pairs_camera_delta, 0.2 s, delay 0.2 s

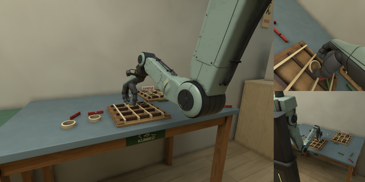R -37 57 792, 0 97 22, -56 -19 81, 58, tips 19 18 148, 31 94 150, 8 95 150, -13 48 79. Base. Camera 278, 0 -98 -22

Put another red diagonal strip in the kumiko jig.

position x=-20 y=-24 z=-15 rotation rx=+0.1 ry=-3.2 rz=-0.7 grip=-31 thumb thumb_x=+0 thumb_y=+16 thumb_z=+0 index index_x=+0 index_y=-17 index_z=+0 middle middle_x=+0 middle_y=-18 middle_z=+0 ring ring_x=+0 ring_y=+0 ring_z=+0 | base forward=+0 left=+0 turn_left=+0.0
